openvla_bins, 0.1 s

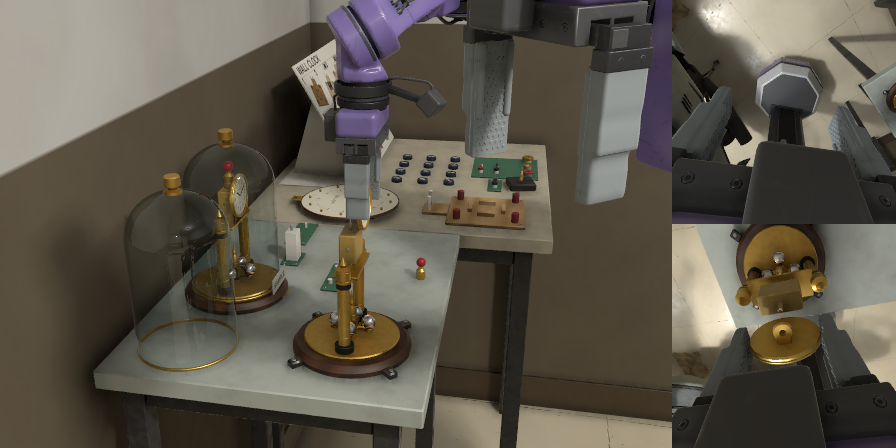R 35 -31 971, 2 93 37, 23 -37 90, 64. L 123 -42 464, 2 93 37, -44 -33 84, 94. Base. Camera 551, -2 -93 -37

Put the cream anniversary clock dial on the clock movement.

128 129 129 128 128 128 146 128 128 128 128 128 128 255 128 128 128
